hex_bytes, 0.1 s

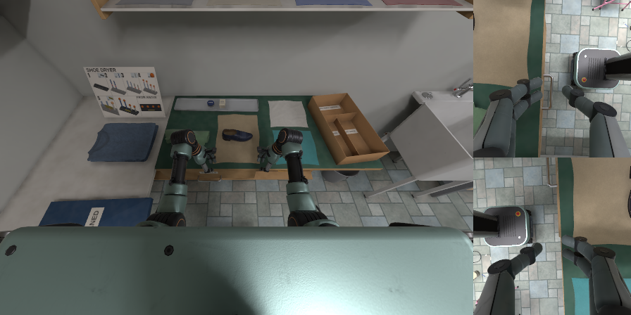R 125 708 364, -34 94 0, 0 -1 100, 30, tips 0 -24 146, 12 23 147, -12 23 146. L -124 709 359, 33 94 0, 0 0 -100, 30, tips 0 24 146, 12 -23 147, -12 -23 147. Base. Head 0 60. Camera 813, 0 87 49, 100 0 0

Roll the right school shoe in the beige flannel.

8158A885F80D7CE7FFC3E80080080080080080080080080080E75385A8077C1804C37800800800800800800800800800800800800800800
